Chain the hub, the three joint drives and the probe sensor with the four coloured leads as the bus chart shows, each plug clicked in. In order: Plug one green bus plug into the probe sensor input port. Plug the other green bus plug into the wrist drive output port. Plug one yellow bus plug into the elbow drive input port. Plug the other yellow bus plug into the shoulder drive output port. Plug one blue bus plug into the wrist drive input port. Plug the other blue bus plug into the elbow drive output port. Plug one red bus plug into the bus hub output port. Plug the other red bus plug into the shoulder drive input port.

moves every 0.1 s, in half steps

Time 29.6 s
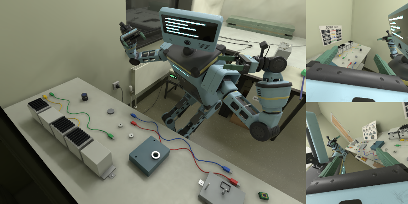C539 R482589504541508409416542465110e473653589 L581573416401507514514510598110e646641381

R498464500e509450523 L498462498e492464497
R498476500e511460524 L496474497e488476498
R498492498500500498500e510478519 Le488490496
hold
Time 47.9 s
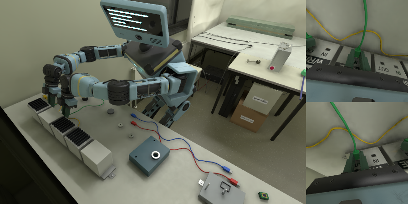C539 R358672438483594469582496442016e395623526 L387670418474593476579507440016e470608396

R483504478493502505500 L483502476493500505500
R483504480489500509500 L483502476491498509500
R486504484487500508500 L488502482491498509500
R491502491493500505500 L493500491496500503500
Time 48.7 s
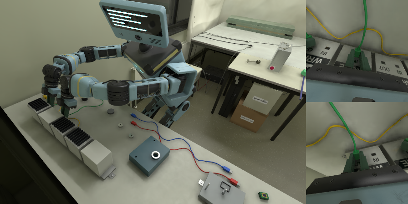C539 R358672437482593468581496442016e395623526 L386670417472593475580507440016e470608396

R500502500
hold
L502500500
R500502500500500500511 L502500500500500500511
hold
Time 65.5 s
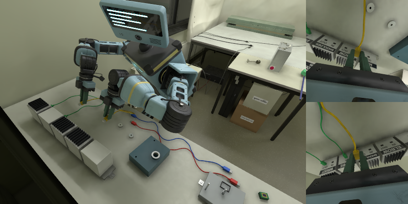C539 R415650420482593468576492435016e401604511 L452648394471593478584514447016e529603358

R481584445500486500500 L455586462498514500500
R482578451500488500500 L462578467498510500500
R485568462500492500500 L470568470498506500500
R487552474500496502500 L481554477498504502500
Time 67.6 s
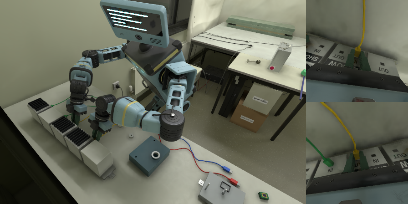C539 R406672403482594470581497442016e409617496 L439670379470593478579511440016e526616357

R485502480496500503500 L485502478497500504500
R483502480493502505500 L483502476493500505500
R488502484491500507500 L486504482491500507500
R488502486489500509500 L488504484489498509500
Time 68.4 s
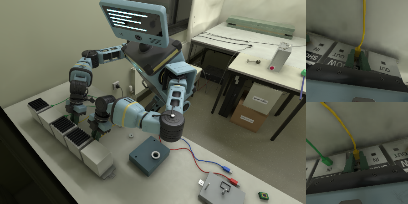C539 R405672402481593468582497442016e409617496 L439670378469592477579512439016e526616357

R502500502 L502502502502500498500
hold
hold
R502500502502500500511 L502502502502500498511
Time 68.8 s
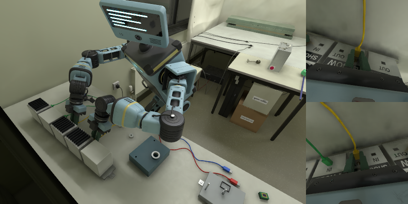C539 R405672402482593468581497442016e409618496 L439669378469592477579512440016e526616357

hold
L500502500500500500500
L500500500
L500498500
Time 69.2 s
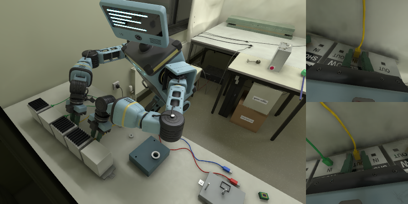C539 R405672402481593469581497442027e409617496 L439670379469592478579512440027e526616357

R502492502 L504492503
R503482506500500500506 L506482503500500500506
R506468513500502500500 L512468504500498500500
R508456519500506500500 L518452500500494500500e514476498
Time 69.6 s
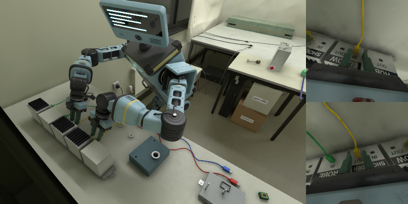C539 R406668404481593469581497442033e408615497 L440666379469592477579512440033e527615357

R506446529500514500500 L530440488500488498500e520466499
R503440539500522500500 L538432473500480498500
R502440545500528498500 L541436461500472500500
R500444546500534498500 L542448453500466498500
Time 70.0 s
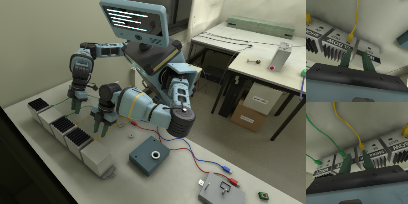C539 R407654413476593473569497428033e405607503 L449651372474593472589511455033e533608356

R498452546502538498500 L543464451500464498500
R496464544502538500500 L540480453500462498500
R497478538502538500500 L538490455500462498500
R498490534500538498500 L538494457500462498500
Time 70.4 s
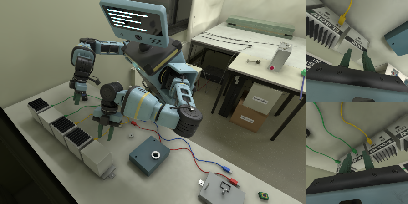C539 R406647422469593482545497411033e404602506 L458646362484593467598510482033e539607356

R500496532500538498500 L538496459500462498500
R500496530502538500500 L538496459500462498500
R500498530502538500500 L538494459500462498500
R500498532502538500500 L538494459500462498500
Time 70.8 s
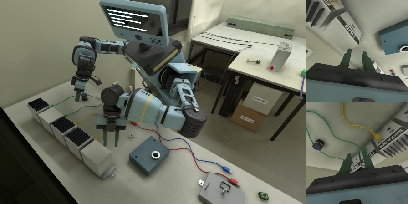C539 R406646428466594491521498402033e404600507 L465645354494593464599509508033e543608356

R498498532502538500500 L537496461498462498500e514494502
R498498532500538498500 L537496461498462498500
R500498532500538498500e501482504 L537494461500462498500
R500496530500538500500e505466507 L535494464500466498500
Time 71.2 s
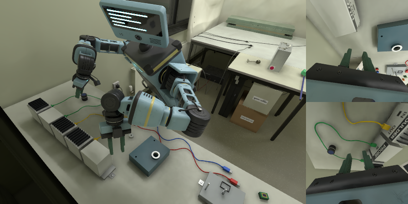C539 R406645436465594503488498401033e404598509 L475644344507593465592508539033e547607356

R502496531500538500500e505468509 L530496470500472498500
R502498533502538498500e507468507 L521498477500478500500
R500498530502538498500e505474509 L512498487500486500500
R502498531500538500500e505474509 L505500495
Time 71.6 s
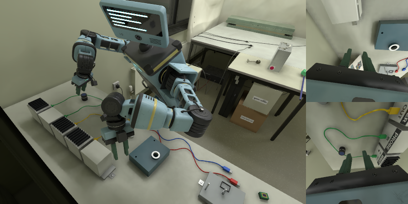C539 R406645443468594513459499409033e405591510 L479643340512593466585507552033e548607357

R502498533500538500500e507470509
R502496531500538498500 L500500500
R502496531500538498500
R502496531502538500500
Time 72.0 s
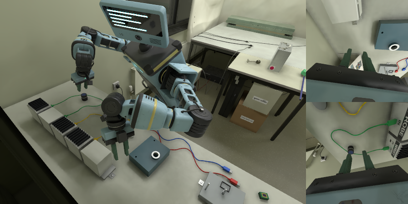C539 R406644450473594522435499424033e405587513 L479644340512593466585507552033e548607357

R502498531502538500500
R502498529500536500500e500486512
R503498527500530498500e507472511
R501498520500524498500
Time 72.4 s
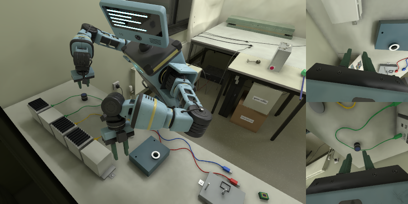C539 R407643456480594529418500443033e405584515 L479643340512593466585507551033e548607357

R500498512500516500500
R501500506502508500500
hold
R500500500
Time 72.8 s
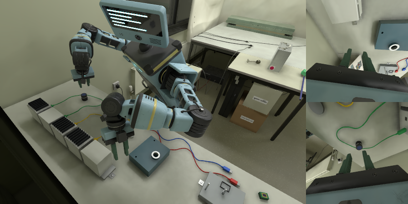C539 R407643457481593531415500448033e405583516 L479644340512593466585507551033e548607357

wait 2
B497501503
B488505513
B476509527
B463513540
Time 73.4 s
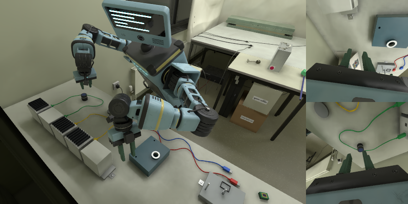C539 R413644453481593530417501444033e410584512 L489644339514593467583507555033e559607359

B453516550
B446518557
B443519561
B443519562
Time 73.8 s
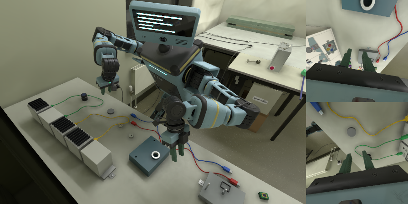C539 R447643442475593526427500431033e434583499 L542644342519593469573507568033e607607373

B446518559
B451516553
B460513544
B471510532
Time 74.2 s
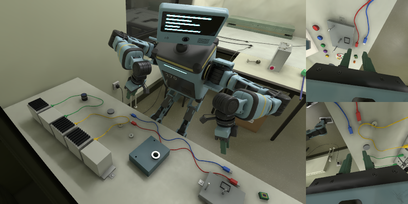C539 R478643436471593522439500421033e458583490 L586644351523593472562508578033e649607394

B483506518
hold
hold
hold
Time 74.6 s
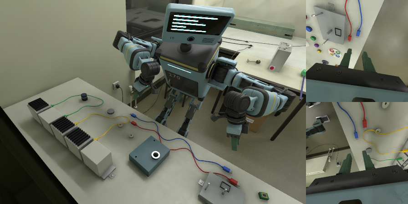C539 R487643435471593521442500418033e462583489 L599644356525593474558508581033e657607399

hold
hold
hold
hold
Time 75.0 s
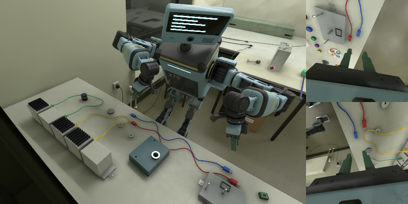C539 R487643435471593521442500418033e462583489 L599643356525593474558507581033e656607398

R500514500 L500514500
R500528500 L500530500
R500552500 L500554500
R500574500 L500574500
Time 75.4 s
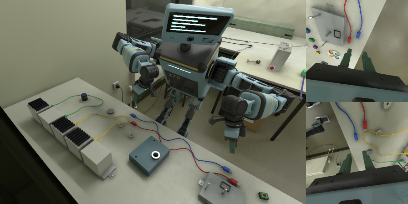C539 R487650435471593521442500418033e462587488 L599650356525593474558507581033e657609399

R502588500 L500584500
R500588500 L500582500
R500570500 L500562500
R500548500498502500500 L500538500
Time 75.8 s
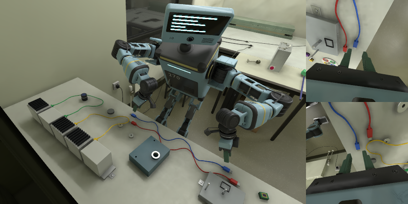C539 R487668436471593521442500418033e460596485 L599667356525593474558507581033e658615399

R502524500 L500516500
R500508500500500500500
L500500500
hold
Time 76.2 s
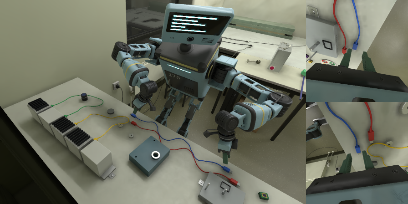C539 R487671435471593521442500419033e460598484 L599669356525593474558507581033e658615399

hold
hold
R494510501500500500491e500496502 L501512494500500498497
R487524504e496504503 L502524488500502498500e494500497
R485536506 L504538484500504500500
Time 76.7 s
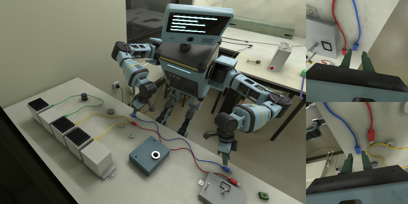C539 R486673436471593521442500419024e460598485 L599672354525593474559507581030e657616398

R483542508500502500500 L504542482
R485540508 L508540485
R489530507 L508530489
R494516503 L505518495
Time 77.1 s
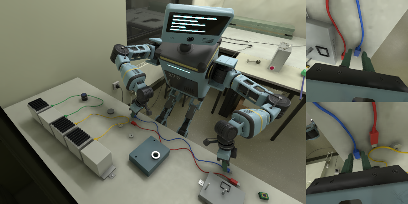C539 R483682438471593521441500419024e458603485 L600680351525593473560507580030e657618398

R498506502
R500502500
hold
R500500500500500500476 L500500500498500500470
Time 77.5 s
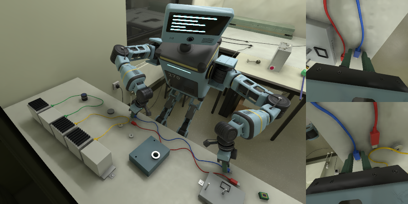C539 R483682438471593521441500419024e458603485 L601681351525593473560507580030e657618398

hold
hold
hold
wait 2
R500492498 L500494500
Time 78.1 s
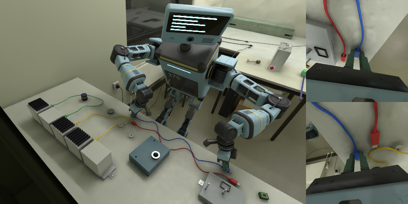C539 R483682438471593521441500419016e458603485 L601681351525593473560508580016e657618398

R502482498 L498484502
R500462500500494500500 L491464507500504500500
R496444501500488500500 L484444512502508500500
R489424507500482500500 L478424515502514500500
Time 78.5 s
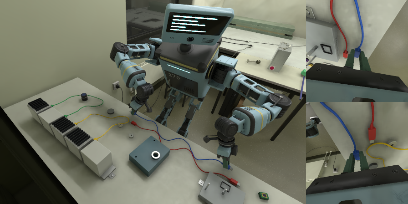C539 R482675438470593520445500417016e457599487 L599673352524593472562507578016e657616398

R485408510500476500500 L471412518500520500500
R480400512500470500500e486440543 L467406522500524500500e490468497
R476402513500466500500 L462406525500524498500e484464496
R472414510500466500500 L452418530500526498500
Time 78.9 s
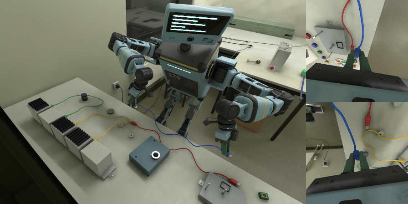C539 R478654440467594512465500407016e454587496 L592653357519593468574507566016e655610398

R469432506502466500500 L443434535500528500500
R467450502502464502500 L430450541500528500500
R466464498500462502500 L421464546500528500500
R462472495498462500500 L417472552502528500500
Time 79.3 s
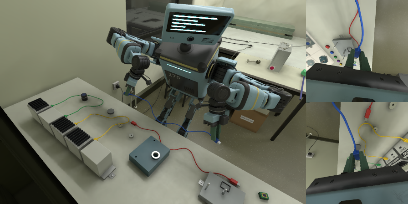C539 R471642440464593503492500400016e450583504 L577641366512593465587507549016e647605394

R462476495500462500500 L414474553500528500500e437472486
R464478495500462502500 L414474553500530500500e435466489
R464478495500462502500 L416474554500530500500e438462494
R464476495498462500500 L416474554502528500500e434460497
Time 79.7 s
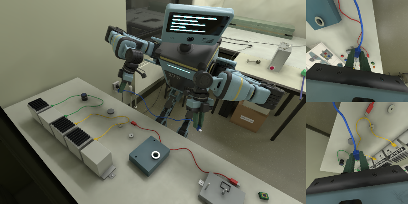C539 R464637439465593494517500401016e446583512 L561636377505593463595507531016e633598392

R464478495500462500500 L414476553502528500500e432468499
R464476495500462500500 L412476553500530500500e427472502
R464476495500462500500 L414476553500530500500
R464476497500462502500 L416474554500528500500
